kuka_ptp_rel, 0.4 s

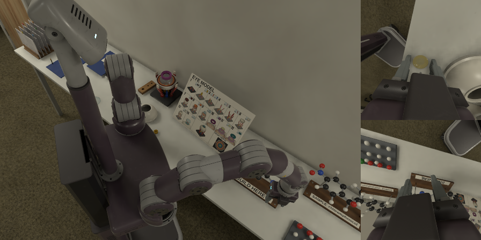R joints 12 44 15 79 0 41 113, 522 -286 231, 1 0 -100, -82 57 0, 52. L joints 84 27 91 61 -12 1 56, 83 420 12, -1 -1 -100, 78 63 -1, 51. Torso joints 827. Base. Camera -13 -494 1275, 25 55 -80, 93 -36 4

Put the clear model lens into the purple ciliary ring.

R: PTP_REL {A1 0.04, A2 -0.02, A3 0.01, A4 0.02, A5 0.02, A6 -0.02, A7 -0.06}
L: PTP_REL {A1 -0.27, A2 -2.16, A3 1.52, A4 -0.33, A5 -0.37, A6 1.12, A7 0.68}
L: GRIP(34.1)
